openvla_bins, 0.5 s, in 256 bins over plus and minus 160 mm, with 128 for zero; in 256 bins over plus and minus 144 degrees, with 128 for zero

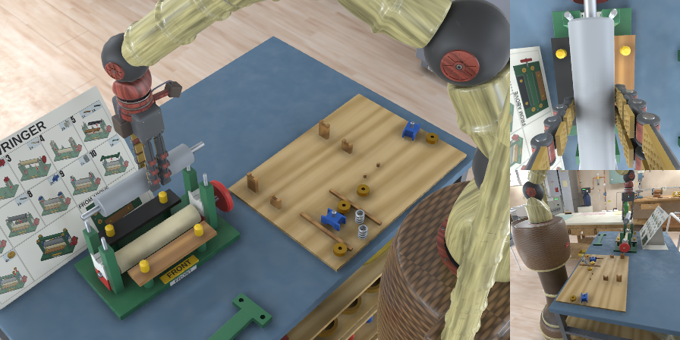R -205 2 1416, 5 70 72, 66 52 -55, 43. Base. Camera 2110, -4 -70 -71

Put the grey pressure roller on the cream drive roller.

129 176 176 128 128 128 65 128 128 128
